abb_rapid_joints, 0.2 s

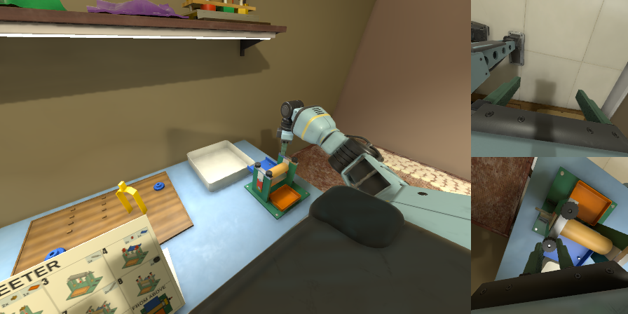R joints 75 57 -44 54 65 -100 128, 497 -605 1014, 0 0 -100, -66 75 0, 26. L joints -5 15 -28 36 -158 17 -171, 14 324 417, -1 0 -100, 2 100 -1, 110. Torso joints 506. Base. Camera 101 -49 1447, 67 -46 -59, -57 -82 0
T_ROB_R: MoveAbsJ [74.6,57.1,-44.4,53.8,64.7,-99.8,127.8], vmax, fine, tool0;
T_ROB_R: g_MoveTo 26.0;
T_ROB_L: MoveAbsJ [-4.8,15.2,-28.1,35.9,-158.0,16.7,-171.0], vmax, fine, tool0;
T_ROB_L: g_MoveTo 110.0;
Set_torso [506.1];
Set_base [0.0,0.0,0.0];

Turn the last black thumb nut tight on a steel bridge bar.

T_ROB_R: MoveAbsJ [75.2,57.3,-45.9,54.0,65.3,-99.5,101.3], vmax, fine, tool0;
T_ROB_R: g_MoveTo 40.7;
T_ROB_L: MoveAbsJ [-4.8,15.2,-28.1,35.9,-158.1,16.8,-170.9], vmax, fine, tool0;
Set_base [0.1,-0.1,0.0];
